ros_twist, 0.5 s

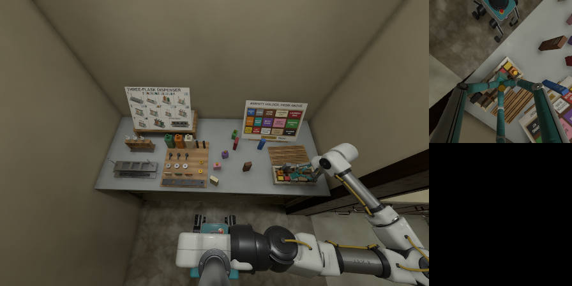R 378 -481 215, 8 12 -99, 96 26 11, 12, tips 0 -10 198, 12 7 199, -11 7 199. Base. Camera 49 -10 1100, 50 2 -87, 3 -100 -1

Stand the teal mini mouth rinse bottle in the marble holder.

twist: {linear: {x: 0.051, y: 0.019, z: -0.130}, angular: {x: 0.01, y: -0.02, z: -0.34}}
gripper: {position: 0.013}
thumb: {thumb_x: 0.000, thumb_y: 0.000, thumb_z: 0.000}
index: {index_x: -0.003, index_y: 0.004, index_z: -0.001}
middle: {middle_x: 0.000, middle_y: 0.000, middle_z: 0.000}
cmd_vel: {linear: {x: 0.000, y: 0.000}, angular: {z: 0.000}}
